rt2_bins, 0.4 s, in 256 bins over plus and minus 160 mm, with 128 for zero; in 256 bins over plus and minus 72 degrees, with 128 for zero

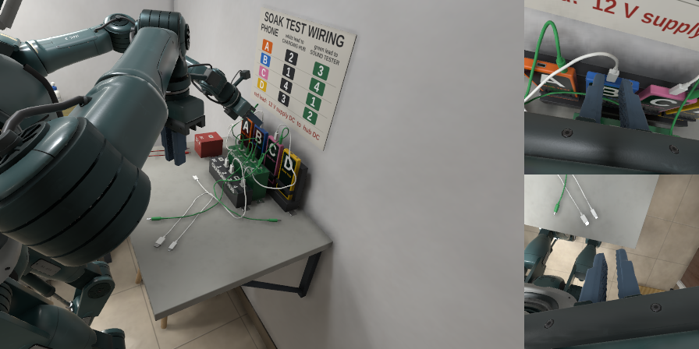R 331 -217 311, 6 3 -100, 44 -90 0, 13. L 689 78 213, 77 0 -64, 1 -100 0, 19. Base. Camera 192 -689 606, 49 68 -55, 85 -51 14

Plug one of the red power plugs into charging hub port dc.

0 128 128 128 128 128 128 226 81 152 130 127 152 166 163 128 128 128
